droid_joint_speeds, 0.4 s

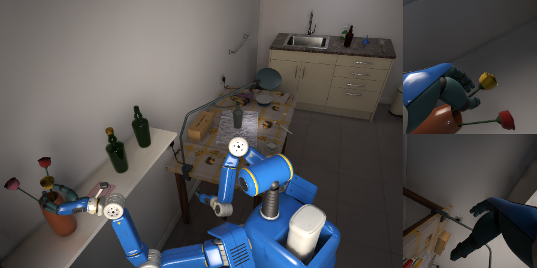R joints 127 16 -112 127 -125 99 -104, 468 -9 205, 59 -72 -36, 77 64 0, 96, tips 15 -11 123, 21 104 124, 4 104 125. L joints 53 65 26 92 -4 -66 116, 515 658 711, 91 25 34, 27 -96 -1, 26, tips 15 -27 124, 21 -67 125, 4 -67 125. Torso joints 516. Base. Camera -341 654 1398, 63 -50 -59, -66 -75 -7

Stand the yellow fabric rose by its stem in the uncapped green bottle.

[0.00, 0.00, 0.00, 0.00, 0.00, 0.00, 0.00, 0.00, 0.000, 0.000, 0.000, 0.000, 0.000, 0.000, 0.000, 0.000, 0.000, 0.03, -0.01, -0.03, -0.02, -0.05, -0.01, 0.03, 0.73, 0.000, 0.000, 0.000, 0.000, 0.000, 0.000, 0.000, 0.000, 0.000, 0.000, 0.000, 0.000, 0.000]
